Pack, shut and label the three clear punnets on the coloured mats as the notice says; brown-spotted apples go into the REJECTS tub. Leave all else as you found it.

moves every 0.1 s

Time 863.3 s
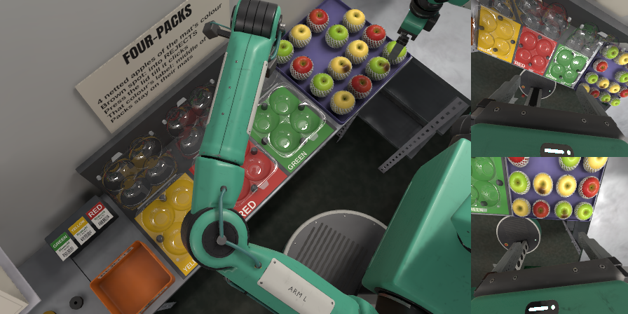C571 R616730412499600500553501584110e702709409 L513699364501600500554499584110e494666274

R500499498 L500499498
B500504501
B500513504
L500499497 B500526508
B501538512
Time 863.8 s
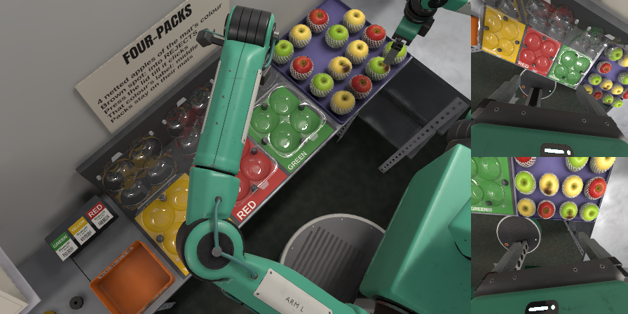C571 R610731406499600499552501585110e697709406 L508699357500600500552500585110e491666268

B501549515
B500557518
R501499499 B500563520
B500566521
B500565520
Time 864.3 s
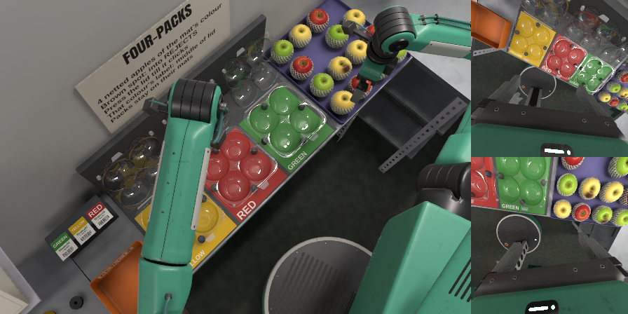C571 R584730378500600500546501589110e672709385 L485699321501600500546499589110e475666234

B500562520
B501558519
B501549516
B500538512
B500526508
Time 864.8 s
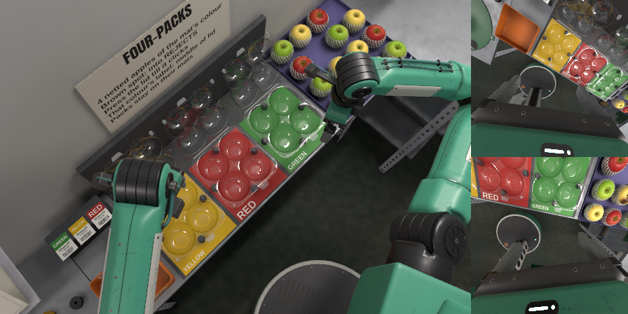C571 R563730353500600500541500591110e650709364 L468699290501600501541499591110e463666202

B500513504
hold
hold
hold
hold
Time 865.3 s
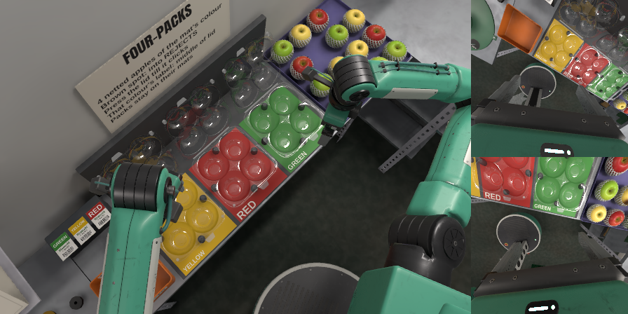C571 R563730352499600499541501591110e648709362 L468699290501600500541500591110e462666198

hold
R500498497 L496499487
L492499478
L485499467e491495469
L482499459e492490461
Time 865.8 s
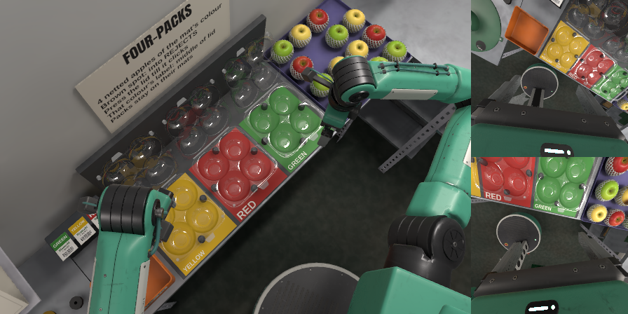C571 R563730352500600499541501591110e648709362 L463699279500600500541500591110e459665190

L480499454e491494457
L480499454
L480499455
L482500459
L485499467
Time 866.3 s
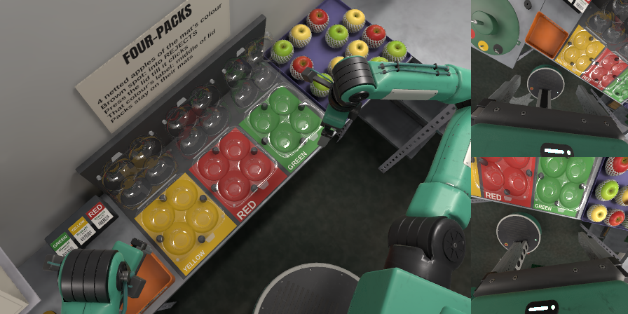C571 R563730352500600499541501591110e648709362 L452700257500600501541499591110e455665167

L490499476
L495499487
hold
hold
L501499498
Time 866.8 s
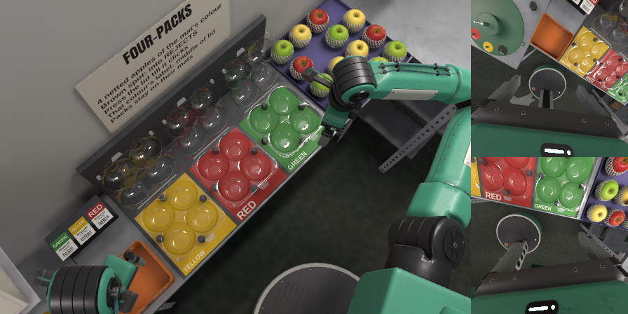C571 R563730352500600499541501591110e648709362 L450699253500600500541499591110e454666162

hold
hold
R500499498
R499500499
R498500499499499500500
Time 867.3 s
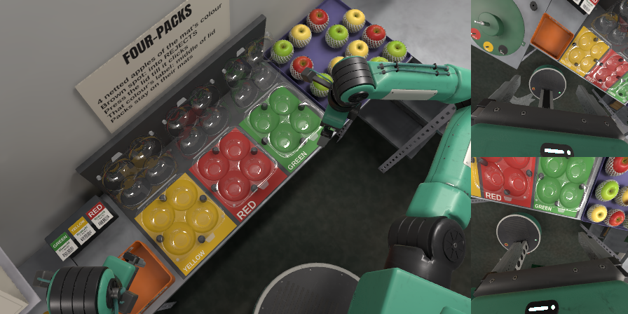C571 R562730352500600499540501591110e648709362 L450699253500600500541499591110e454666162

R497501500499498501500
R496501500499498501500
R495501499499498501500e493503503
R493502499499497501500
R492503500499496501500
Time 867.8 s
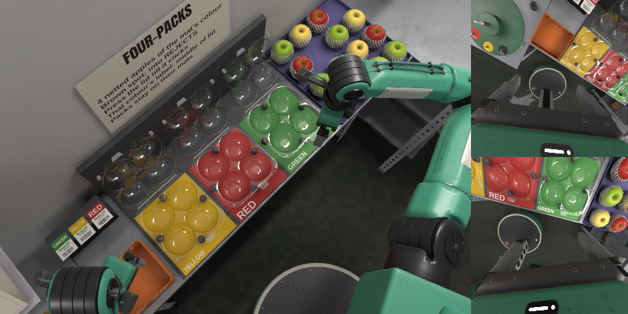C571 R559732352498600497536504593110e646710363 L450699253500600500541499591110e454667162

R492503501499496501500e493499503
R491503501499496501500e492501504
R490503502499496501500e492499504
R489504502499496501500e491499505
R489504502499495501500e491498505 Le501499502
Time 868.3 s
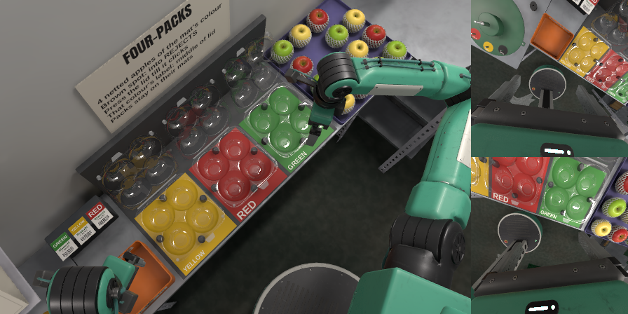C571 R553734354497600494529506596110e642710365 L450700253500600500541499591110e454666162

R489505502499495501500e491498504
R488503503499495502500e491494504
R489505504499495501500e492495504 L501500498
R489505505500495501500e491496504 Le500502502
R488504507500495501500e491495503
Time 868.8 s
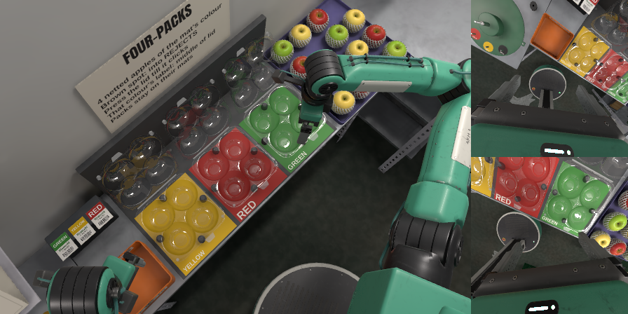C571 R547737356495600492519509598110e638709367 L450699253500600500541499591110e454666162

R489504508501495501500e493491504
R491505508501495501500e494490503
R492505509501495501500e494491503 Le499503502
R492504511501495501500e495489503
R494503513502496500500e496487502
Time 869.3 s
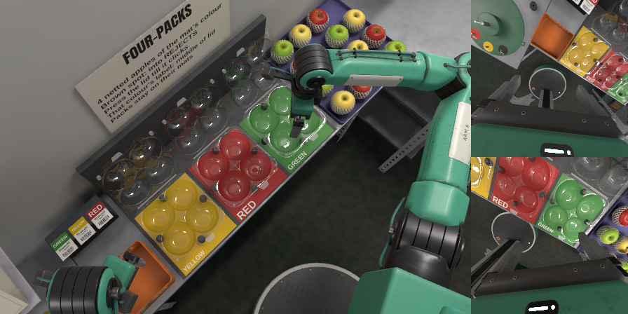C571 R541740362495600493510508599110e635705368 L450699253500600500541499591110e454666162

R496506514502496500500e496488501
R498504516502496500500e498491501
R500504517502497500500e499494500
R501505518503497500500e500498500
R503505519503498500500
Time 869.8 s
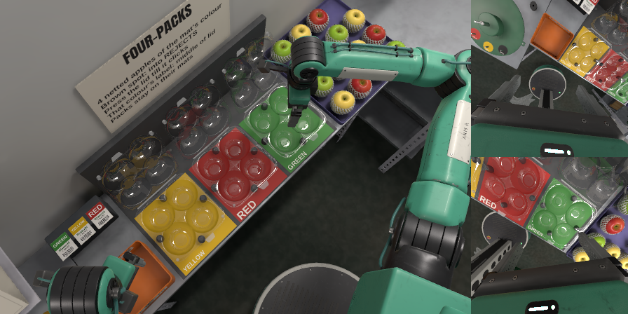C571 R540743372495600496504504600110e635702368 L450699253500600500541499591110e454666162

R506505520503498500500
R508504522503498500500
R509504522503499500500
R511505522503499500500e497544497
R514506522503499500500
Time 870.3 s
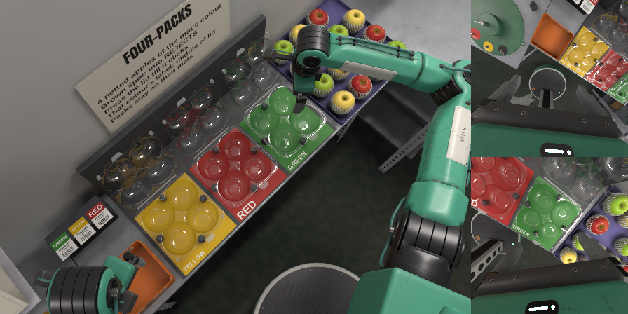C571 R545746383495600501502499600110e636711367 L450699253500600500541499591110e454666162

R515507524
R517508523502500500500
R518507522503501500500
R519508520
R520508519502500499500
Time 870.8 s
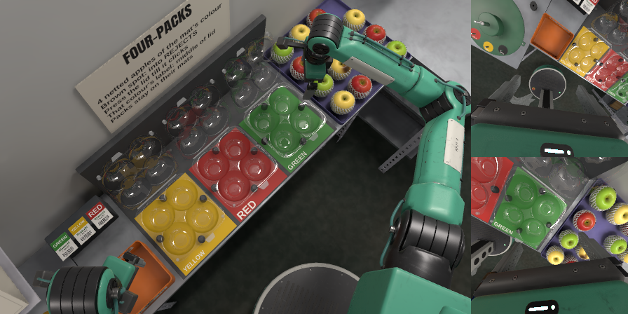C571 R554751396494600504502496600110e637729363 L450699253500600500541499591110e454666162

R520509518502500499500
R520509517502501500500
R520510515
R520510513e501520491
R519510512e498521492
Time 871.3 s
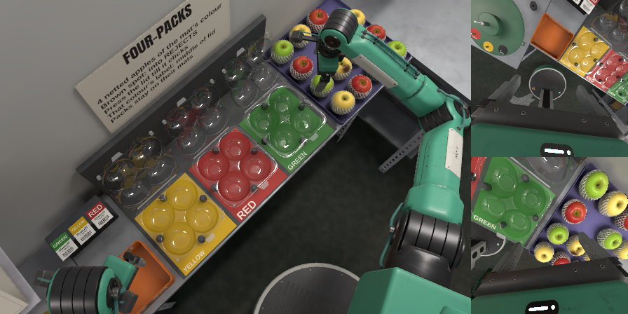C571 R563756405494600506503494600110e640738359 L450699253500600500541499591110e454666162

R517510510e501517492
R516510509501501500500e504509494
R516510508e506505494
R514509506e506503495
R513508505e505502496
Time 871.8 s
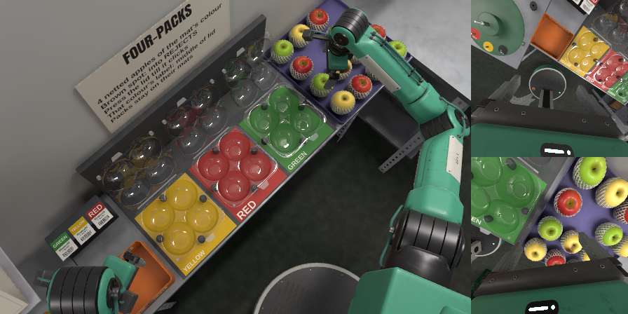C571 R572763410494600506504494600110e642744355 L450699253500600500541499591110e454666162

R511507504e504502497
R509507503e504502497
R508505502e504500498
R506503501500500501500e507493500
R505502500e507491501
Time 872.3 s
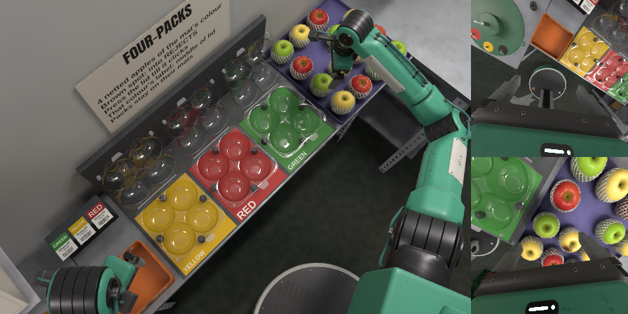C571 R576766412494600506504494600110e645745353 L450699253500600500541499591110e454666162

R503501500500500500500e503494501
Re500497501
Re500498501
hold
hold
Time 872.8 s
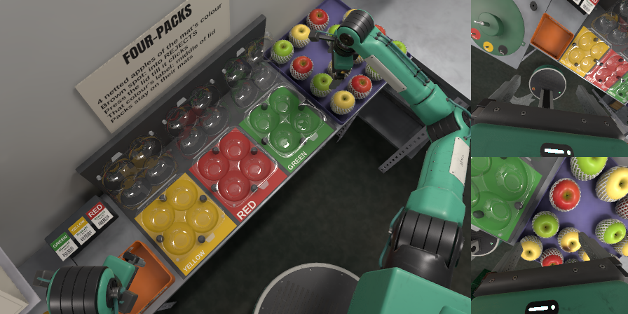C571 R576767413494600506504494600110e646743353 L450699253500600500541499591110e454666162

R500501498500500500496
R497513497500499500500e505492501
R494526497500498500496e507492500
R494535497e504499498
R496539497501499500496
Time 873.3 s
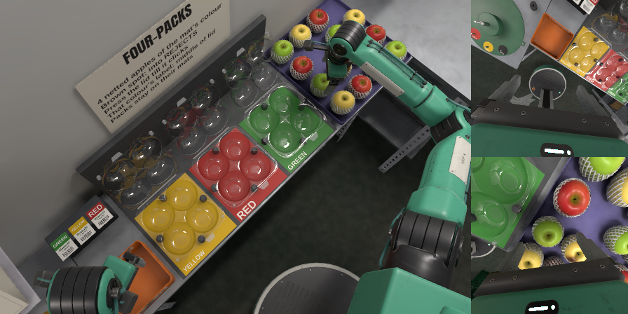C571 R574779412494600506502494600098e648742353 L450699253500600500541499591110e454666162

R498534497
R500525498500500500496
R501512499
R501503499500500501496
hold
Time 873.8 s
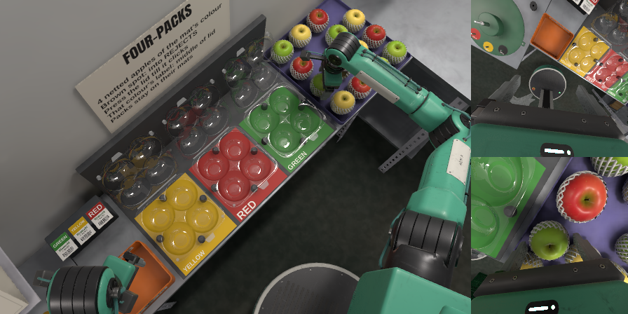C571 R574788412494600506502494600090e648745351 L450699253500600500541499591110e454666162

R500498498500500500496
hold
R500499499501500500496
R501499499
R501498498500500500496
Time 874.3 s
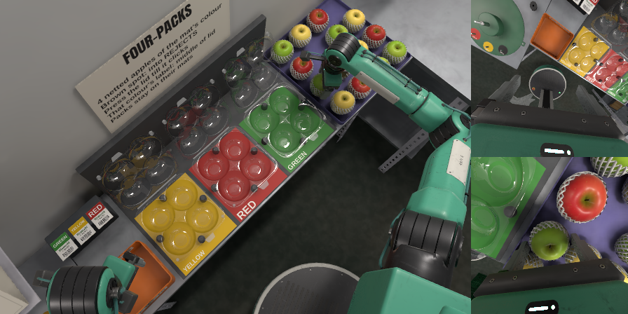C571 R574788412494600507502493600078e648745350 L450699253500600500541499591110e454666162

hold
R500499499500500500496
R501499499
R501499499500500500496
hold
R500497499
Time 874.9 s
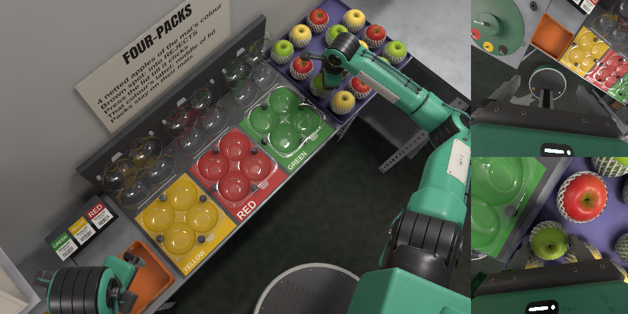C571 R574788412494600506502494600075e648745351 L450699253500600500541499591110e454666162

R500486499
R499472498
R495458495
R487451490
R475458483
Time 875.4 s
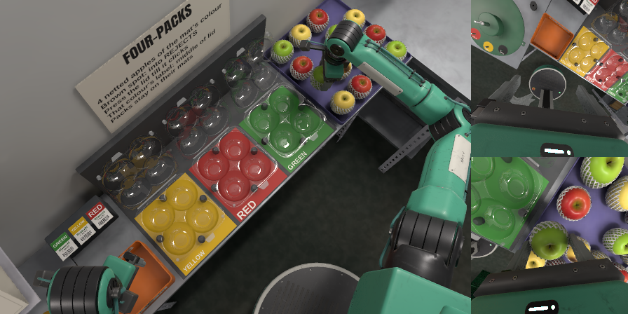C571 R570771409494600506502494600075e647741354 L450699253500600500541499591110e454666162

R465472476499500500500e486477518
R458486472498500501500e484474519
R456493471498500501500
R458497472498500501500
R460498473
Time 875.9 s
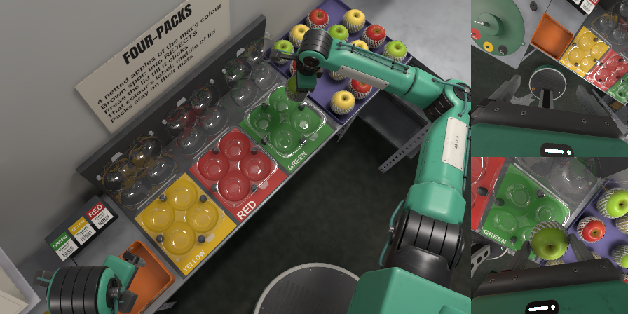C571 R547766395494600503502497600075e639727363 L450699253500600500541500591110e454666162

R466499476499500501500
R474500481499501501500e482485510
R478501484498501502500e480522503
R477503484e475537501
R474514483e471534501
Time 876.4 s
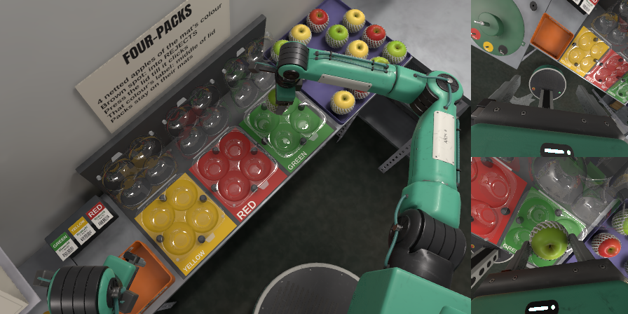C571 R533767386493600501502499600075e629724368 L451699253500600500541500591110e454666162

R473525482
R482531487
R494530494
R501525498500500500500
R502519499
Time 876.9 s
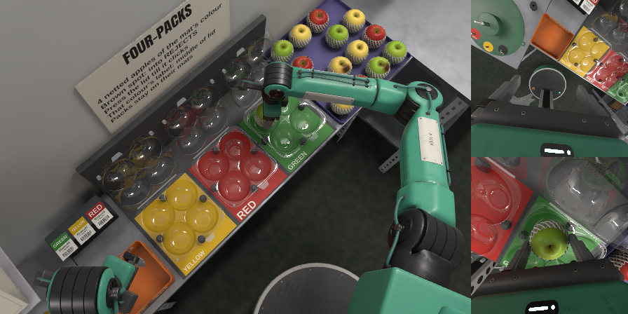C571 R526783382493600500502500600075e622735367 L450699253500600500541499591110e454666162

R501510499
hold
R501498499
hold
R501498498500500500519
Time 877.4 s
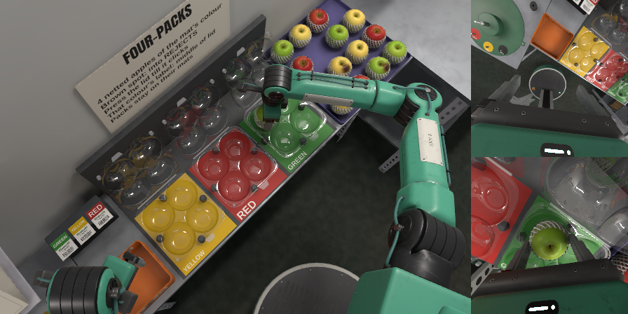C571 R526785382493600500502500600075e622736366 L450699253500600500541499591110e454666162

hold
R501499499
hold
R501497499
R501486499
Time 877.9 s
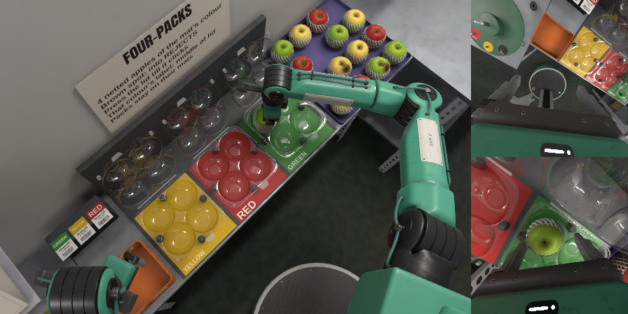C571 R526784382493600500502500600094e622736366 L450699253500600500541499591110e454666162

R504473500
R518468508
R533473516
R537483518e531439503
R533492516501500500500
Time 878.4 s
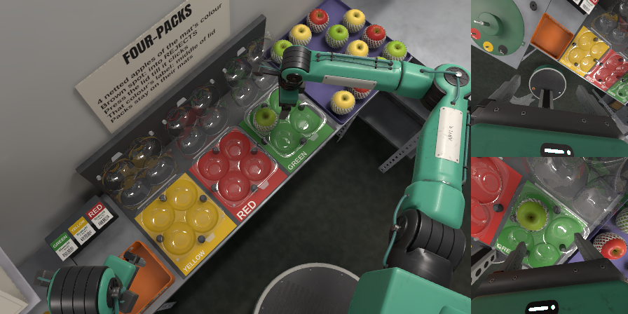C571 R538773388493600500502500600094e632717368 L451699253500600500541499591110e454666162

R528497513e508404499 Le500500502
R529497514e501414494
R539496520e505437488
R550498525501500500500e512453484
R555498527e512464484
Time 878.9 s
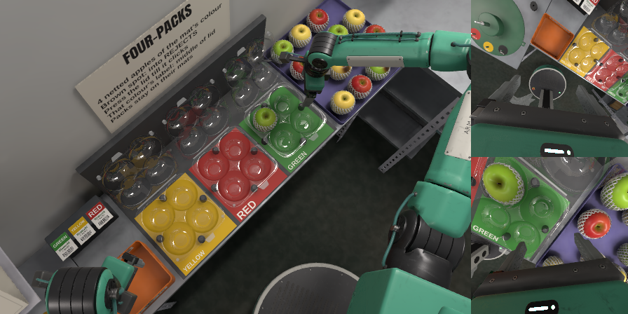C571 R557773399493600502502498600094e636676364 L450699253501600500541499591110e454666162

R555499526501500500500
R554499526
R553499525501500499500
R554499526
R553499525501500499500
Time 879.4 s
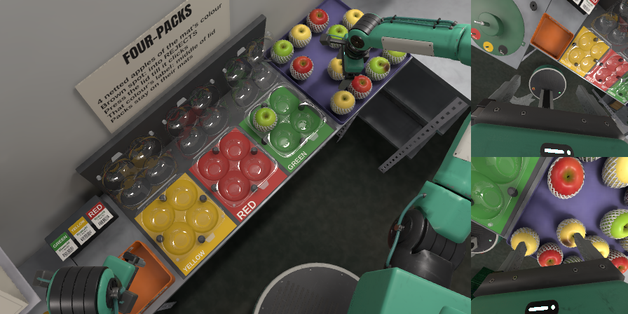C571 R585773414493600503501497600094e644666356 L450699253500600500541499591110e454666162

R553499525
R552499525
R553500525501501499500
R552500525e506506499
R552499525501500499500e505509501
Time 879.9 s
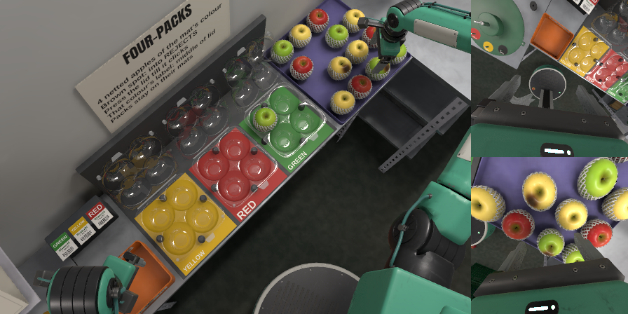C571 R612774428493600504502496600094e649668354 L450699253500600500541499591110e454666162

R552499525e505512502
R551499524501500500500e504515503
R550499524502500499500
R540499519
R530498514
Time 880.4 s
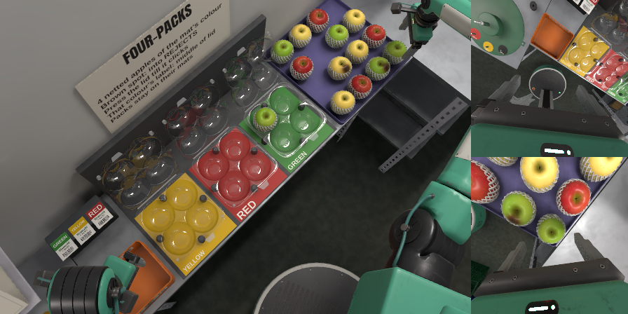C571 R635774441494600506502494600094e652675355 L450699253500600500541499591110e454666162

R516498506
hold
hold
hold
R501499499
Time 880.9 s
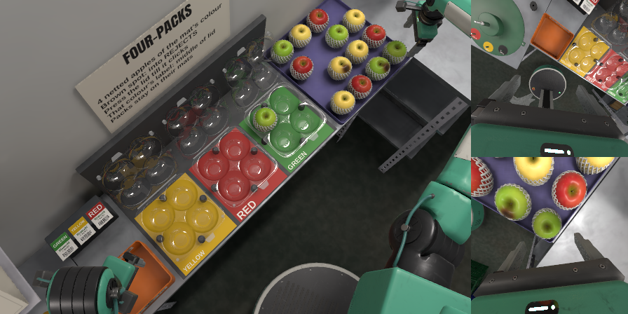C571 R638774442494600506502494600094e652676355 L450699253500600500541499591110e454666162

hold
R500499499500503501500
R500499499500507501500
R500499499500511501500
R499499499500514501500
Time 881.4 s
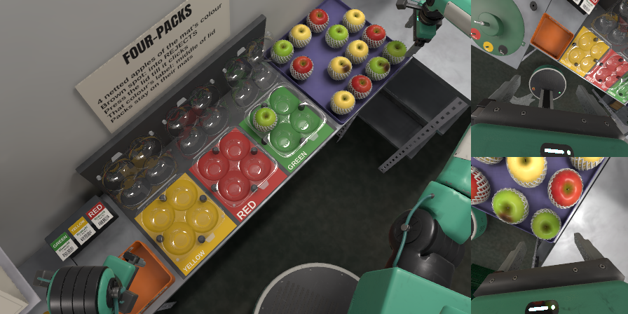C571 R638775442494600506514494599094e652676355 L450699253500600500541499591110e454666162

R499499498499516501500
R499499498499518501500
R498499499500519502500
R498499499500518502500
R499499499499518501500
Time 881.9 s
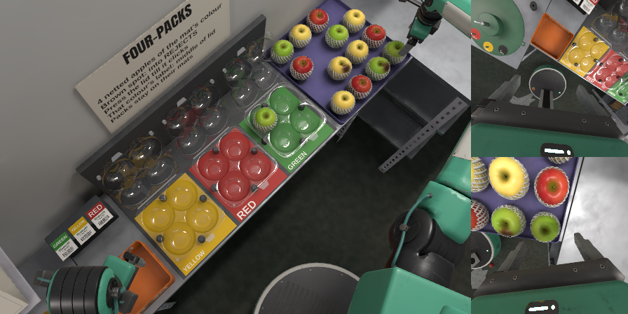C571 R637775442494600507545497589094e650675356 L450699253500600500541499591110e454666162

R499500499499518501500e493499504
R499500499499518502500
R499499498500518502500
R499499498500518501500
R499499499500518501500
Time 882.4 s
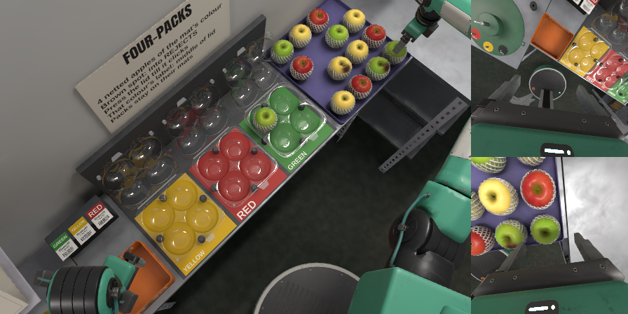C571 R636775442494600507572500570094e648674357 L450699253500600500541499591110e454666162

R499500499499518502500
R499500499499518502500
R499500499499518501500
R499499499500518501500
R499499498500519502500
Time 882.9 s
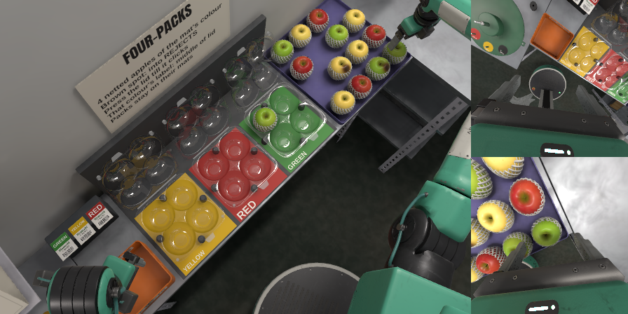C571 R635776442494600507591503542094e647674358 L450699253500600500541499591110e454666162

R499499498499519502500
R499500498499518501500
R499500499500518501500
R500500499500518502500
R500500499499518502500
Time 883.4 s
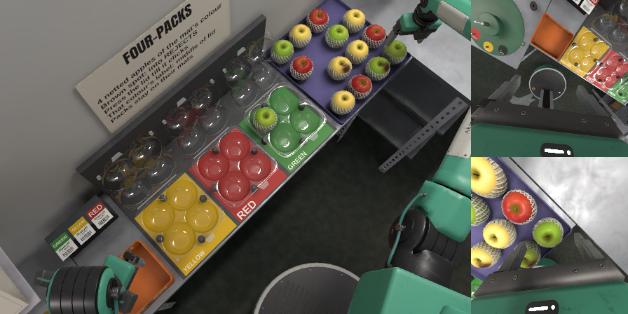C571 R635777442494600506599506509094e645673358 L450699253500600500541499591110e454666162

R499506498499514501496
R498517499500508500500
R498525499500503500496
R499525499500501500496
R500517499
